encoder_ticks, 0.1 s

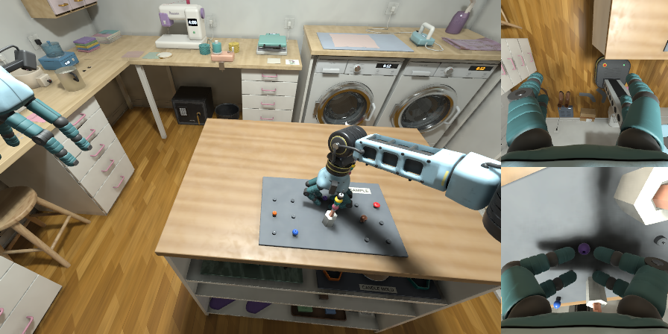R joints 85 31 -105 71 -82 77 -37, 529 -179 10, -14 4 -99, -26 -97 0, 21, tips 19 -19 109, 19 19 109, -19 18 109, -19 -19 109. L joints 3 116 18 108 121 -100 114, 375 381 323, 0 0 -100, 0 -100 0, 112, tips 19 66 131, 19 -66 131, -19 -66 131, -19 66 131. Torso joints 721. Base. Camera 134 8 562, 69 6 -72, 9 -100 0
3016,2401,858,2856,1119,2926,1632,21,19,-19,109,19,19,109,-19,18,109,-19,-19,109,2079,3366,2250,3274,3429,912,3345,112,19,66,131,19,-66,131,-19,-66,131,-19,66,131,721,0,0,2048

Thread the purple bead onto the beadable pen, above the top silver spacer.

3008,2397,856,2848,1116,2918,1630,21,19,-19,109,19,19,109,-19,18,109,-19,-18,109,2079,3366,2250,3274,3429,912,3345,112,19,66,131,19,-66,131,-19,-66,131,-19,66,131,721,0,0,2048
